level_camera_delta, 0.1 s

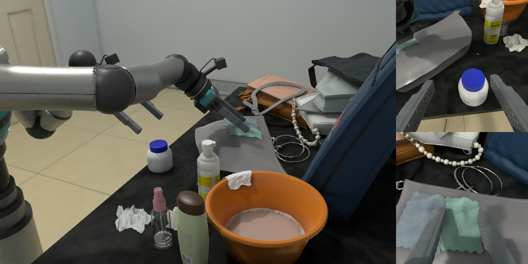R 97 445 946, 72 69 5, 6 0 -100, 45. L -143 410 903, 72 56 -41, -49 0 -87, 80. Camera 522, -2 44 90, 100 4 0

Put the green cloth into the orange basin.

R500516500500500500479 L500500500
